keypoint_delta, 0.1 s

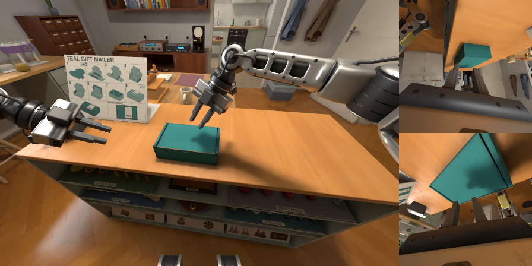R -7 269 358, -48 87 -12, 73 32 -60, 30. L -280 265 287, 76 62 20, -5 -25 97, 30. Base. Head 0 42. Camera 413, 0 67 74, 100 0 0

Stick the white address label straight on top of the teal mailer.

R473483509531519497548515525 L449508498499486517526462519 B500500500 E501499
